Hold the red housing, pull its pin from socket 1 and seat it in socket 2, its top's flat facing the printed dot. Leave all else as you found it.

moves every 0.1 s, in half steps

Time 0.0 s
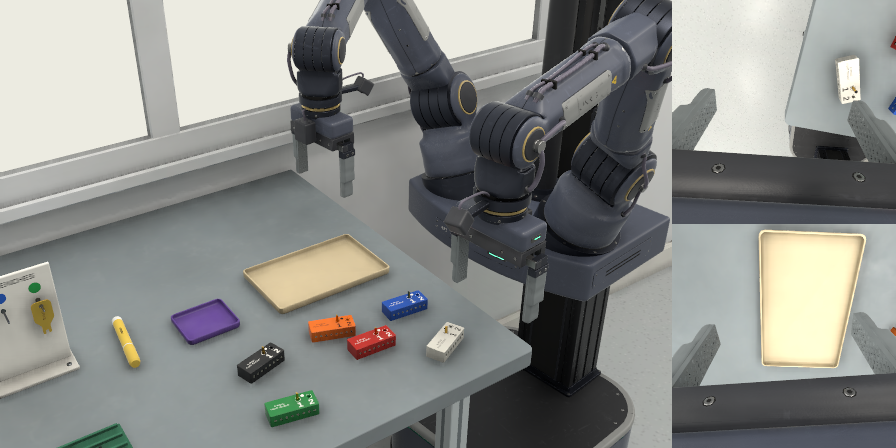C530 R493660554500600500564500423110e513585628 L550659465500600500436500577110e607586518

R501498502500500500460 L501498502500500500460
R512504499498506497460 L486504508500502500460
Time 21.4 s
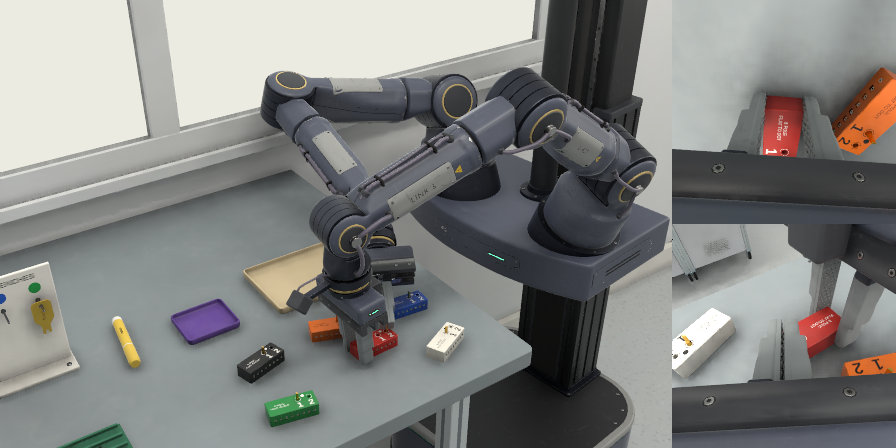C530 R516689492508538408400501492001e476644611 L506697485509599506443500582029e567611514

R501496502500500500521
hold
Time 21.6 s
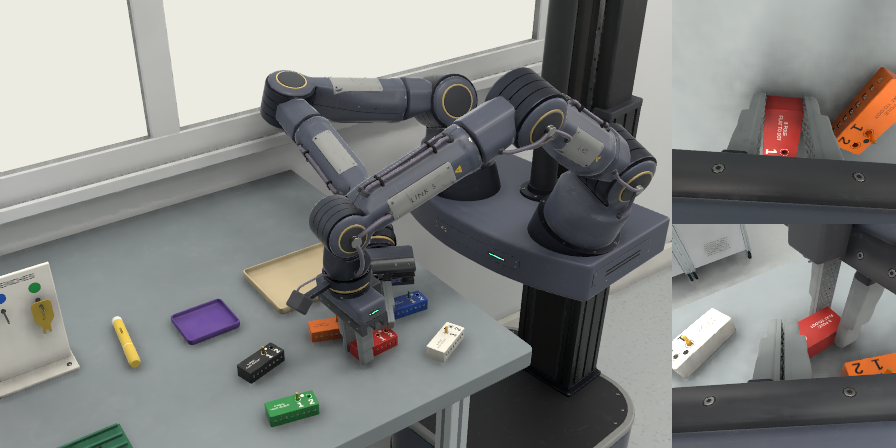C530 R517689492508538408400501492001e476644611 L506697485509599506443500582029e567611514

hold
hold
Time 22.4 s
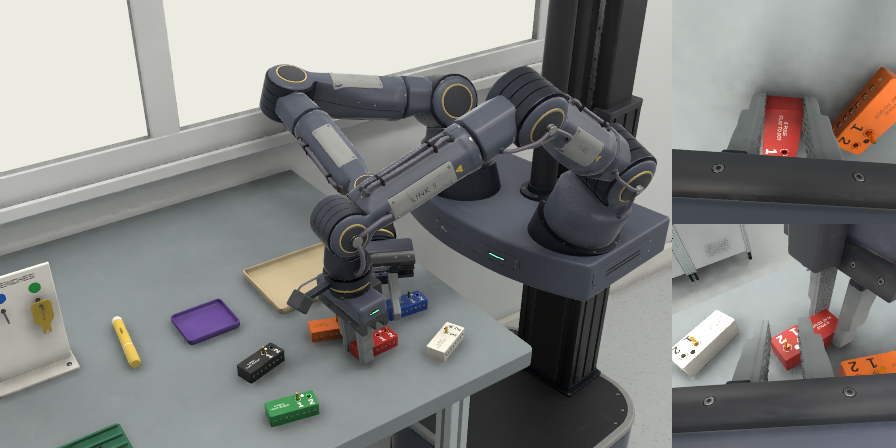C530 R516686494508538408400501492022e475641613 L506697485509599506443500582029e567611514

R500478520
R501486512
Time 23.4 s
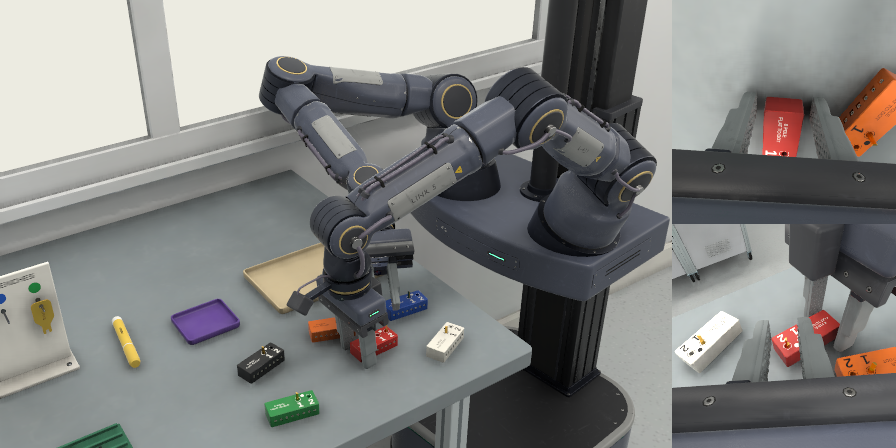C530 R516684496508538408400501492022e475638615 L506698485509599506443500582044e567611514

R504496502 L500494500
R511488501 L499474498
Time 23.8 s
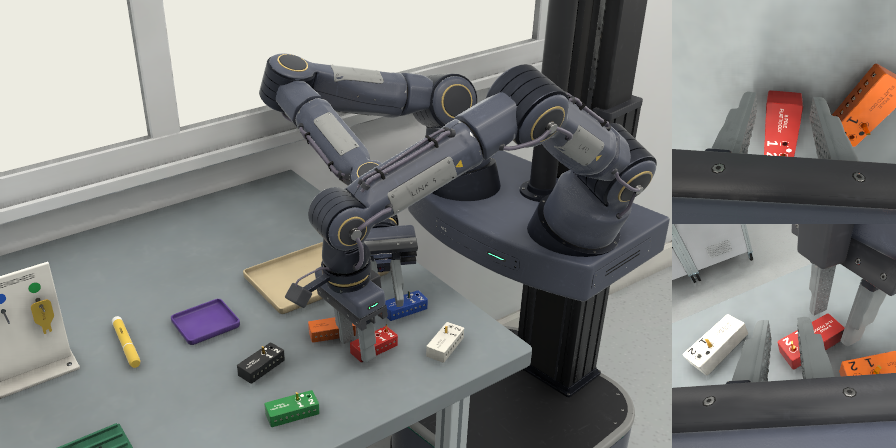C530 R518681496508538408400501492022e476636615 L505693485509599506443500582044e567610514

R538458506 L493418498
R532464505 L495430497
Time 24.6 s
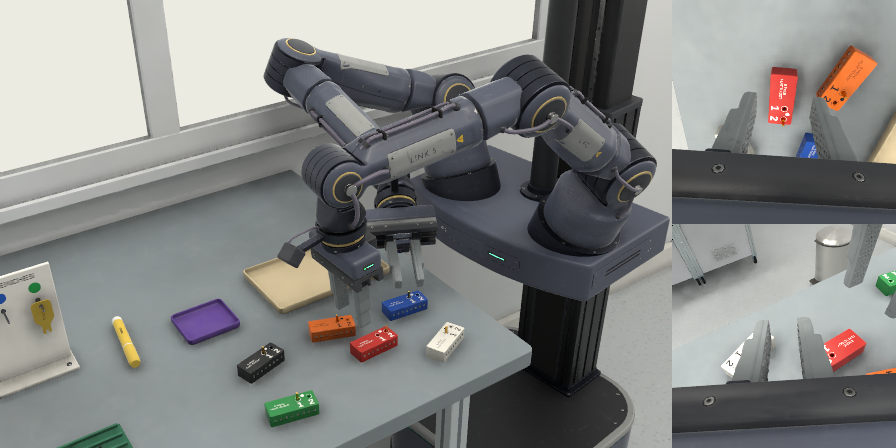C530 R525674497508538408400501492022e479629613 L504678484509599506443500582044e568608516

L501498502
hold
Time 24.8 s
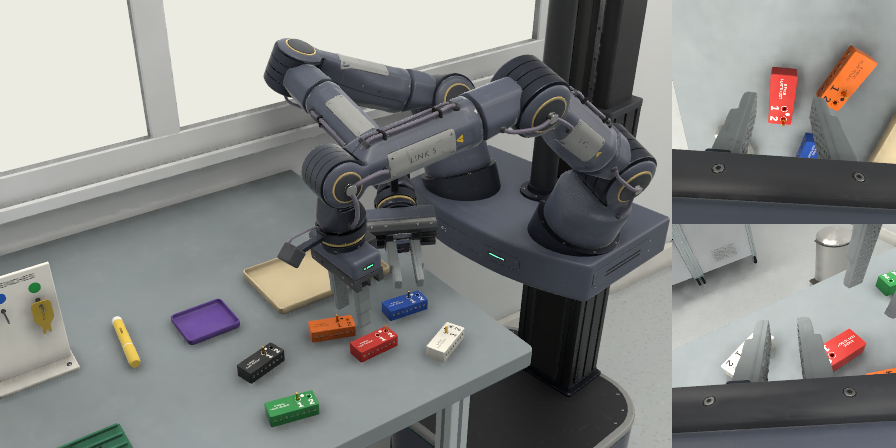C530 R525674497508538408400501492022e479629613 L504678484509599506443500582044e568608516

hold
hold
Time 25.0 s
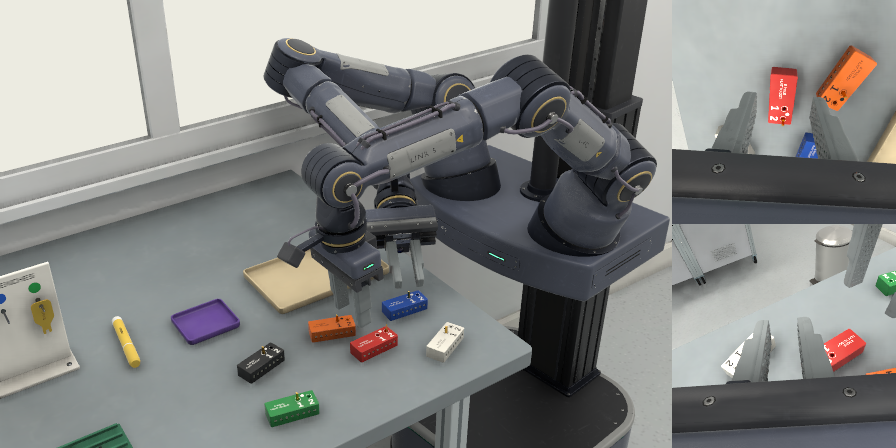C530 R525674497508538408400501492022e479629613 L504678484509599506443500582044e568608516

done
